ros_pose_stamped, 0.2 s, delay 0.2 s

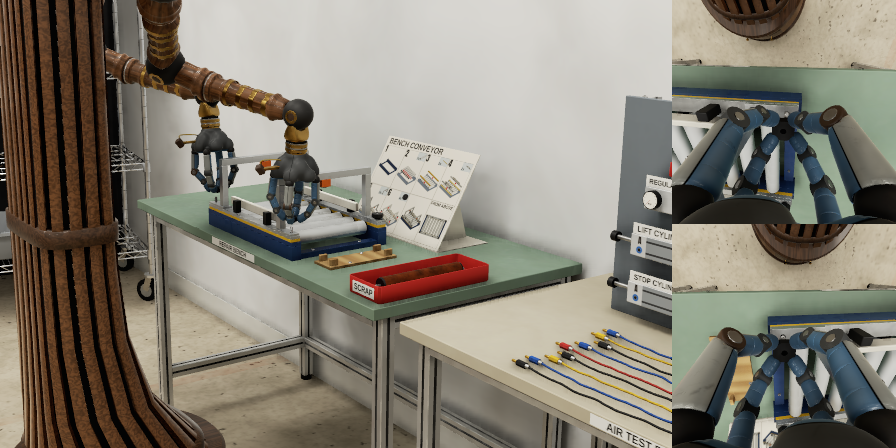R 461 -190 923, 1 12 -99, 71 70 9, 26, tips 0 -24 178, 25 -1 178, 0 22 179, -21 0 178. L 463 265 924, 0 -13 -99, -71 70 -9, 26, tips 0 21 178, 22 0 179, -1 -25 178, -24 0 178. Base. Camera -933 -2466 1568, 54 80 -24, 83 -56 0
right_pose: {position: {x: 0.4614, y: -0.1899, z: 0.9231}, orientation: {x: -0.385, y: -0.921, z: -0.058, w: 0.021}}
right_gripper: {position: 0.0261}
right_thumb: {thumb_x: 0.0000, thumb_y: -0.0241, thumb_z: 0.1780}
right_index: {index_x: 0.0247, index_y: -0.0006, index_z: 0.1785}
right_middle: {middle_x: 0.0002, middle_y: 0.0216, middle_z: 0.1786}
right_ring: {ring_x: -0.0212, ring_y: -0.0001, ring_z: 0.1784}
left_pose: {position: {x: 0.4631, y: 0.2653, z: 0.9238}, orientation: {x: 0.384, y: -0.921, z: 0.059, w: 0.023}}
left_gripper: {position: 0.0264}
left_thumb: {thumb_x: 0.0000, thumb_y: 0.0210, thumb_z: 0.1779}
left_index: {index_x: 0.0221, index_y: -0.0001, index_z: 0.1787}
left_middle: {middle_x: -0.0007, middle_y: -0.0249, middle_z: 0.1780}
left_ring: {ring_x: -0.0238, ring_y: 0.0002, ring_z: 0.1780}
base: {forward: 0.0000, left: 0.0000, turn_left: 0.000}

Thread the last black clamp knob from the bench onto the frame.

right_pose: {position: {x: 0.4605, y: -0.1882, z: 0.9190}, orientation: {x: -0.381, y: -0.922, z: -0.057, w: 0.025}}
right_gripper: {position: 0.0113}
right_thumb: {thumb_x: 0.0000, thumb_y: -0.0149, thumb_z: 0.1735}
right_index: {index_x: 0.0107, index_y: -0.0004, index_z: 0.1714}
right_middle: {middle_x: -0.0006, middle_y: 0.0066, middle_z: 0.1705}
right_ring: {ring_x: -0.0069, ring_y: -0.0001, ring_z: 0.1709}
left_pose: {position: {x: 0.4625, y: 0.2638, z: 0.9198}, orientation: {x: 0.383, y: -0.922, z: 0.059, w: 0.024}}
left_gripper: {position: 0.0118}
left_thumb: {thumb_x: 0.0000, thumb_y: 0.0140, thumb_z: 0.1739}
left_index: {index_x: 0.0091, index_y: -0.0001, index_z: 0.1717}
left_middle: {middle_x: 0.0003, middle_y: -0.0139, middle_z: 0.1720}
left_ring: {ring_x: -0.0128, ring_y: -0.0008, ring_z: 0.1720}
base: {forward: 0.0000, left: 0.0001, turn_left: 0.000}
